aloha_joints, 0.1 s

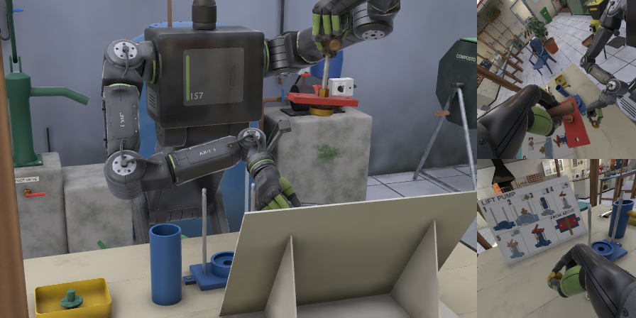R joints 47 12 -78 108 -9 -92 139, 497 63 89, 53 55 -65, 73 -69 1, 2, tips 15 34 124, 16 57 126, 6 45 63, -10 42 56, -22 42 51. L joints 114 22 -77 51 127 -99 -48, 519 96 445, -1 0 -100, 4 100 0, 0, tips 15 -41 123, 24 -53 124, 5 -50 123, -10 -43 56, -22 -42 51. Torso joints 404. Base. Camera 1591 -519 612, -89 35 -30, 36 93 1
[1.996, 0.376, -1.350, 0.881, 2.215, -1.720, -0.840, 0.00, 0.015, -0.041, 0.123, 0.024, -0.053, 0.124, 0.005, -0.050, 0.123, -0.010, -0.043, 0.056, -0.022, -0.042, 0.051, 0.829, 0.213, -1.356, 1.882, -0.153, -1.603, 2.429, 0.02, 0.015, 0.034, 0.124, 0.016, 0.057, 0.126, 0.006, 0.045, 0.063, -0.010, 0.042, 0.056, -0.022, 0.042, 0.051, 0.404, 0.000, 0.000, 0.000]

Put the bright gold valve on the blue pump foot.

[1.999, 0.376, -1.348, 0.881, 2.217, -1.721, -0.838, 0.00, 0.024, -0.072, 0.106, 0.018, -0.029, 0.112, 0.005, -0.047, 0.122, -0.010, -0.042, 0.056, -0.021, -0.041, 0.051, 0.810, 0.322, -1.331, 2.039, -0.117, -1.700, 2.402, 0.00, 0.016, 0.049, 0.119, 0.018, 0.042, 0.120, 0.006, 0.045, 0.063, -0.011, 0.043, 0.055, -0.021, 0.041, 0.051, 0.405, 0.000, 0.000, 0.000]
